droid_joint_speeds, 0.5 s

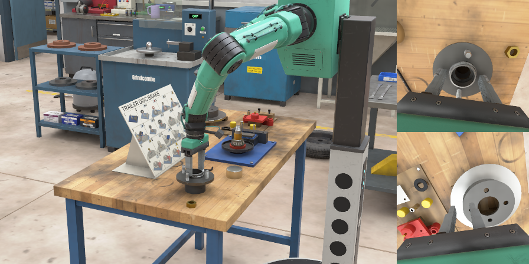R joints 80 48 -112 87 84 -60 -35, 605 -333 126, 0 0 -100, 98 -22 0, 29. L joints 71 78 -122 117 57 -50 45, 346 433 76, -1 1 -100, 14 99 1, 67. Torso joints 879. Base. Camera -408 2125 806, 38 -87 -30, -92 -40 0

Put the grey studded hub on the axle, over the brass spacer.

[-0.17, -0.15, 0.12, -0.62, 0.21, 0.04, -0.41, 0.74, 0.00, 0.00, 0.00, 0.00, 0.00, 0.00, 0.00, 0.19, 0.000, 0.000, 0.000, 0.000]
